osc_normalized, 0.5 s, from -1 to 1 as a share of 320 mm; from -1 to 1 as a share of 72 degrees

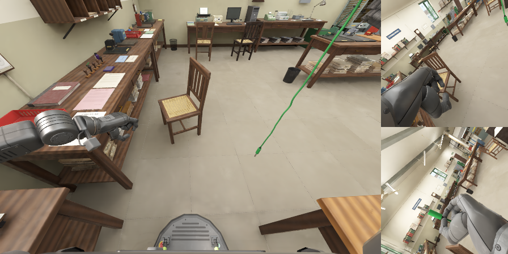R 433 -322 629, 92 34 21, 34 -94 0, 0, tips 17 37 107, 19 52 108, 6 45 63, -10 43 56, -22 42 51. L 418 243 210, 22 -15 -96, -79 56 -26, 7, tips 18 -31 106, 18 -63 108, 6 -43 74, -10 -40 66, -21 -39 60. Base. Head 0 46. Camera 81 1 611, 68 0 -73, 0 -100 0

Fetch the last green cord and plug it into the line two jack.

[0.002, 0.000, -0.001, 0.000, 0.000, 0.000, 1.00, 0.000, 0.000, 0.000, 0.000, 0.000, 0.000, 0.000, 0.000, 0.000, 0.000, 0.000, 0.000, 0.000, 0.000, 0.000, 0.001, 0.000, 0.000, 0.000, 0.000, 0.000, 0.85, 0.000, 0.000, 0.000, 0.000, 0.000, 0.000, 0.000, 0.000, 0.000, 0.000, 0.000, 0.000, 0.000, 0.000, 0.000, 0.232, -0.009, -0.064, 0.000, 0.000]
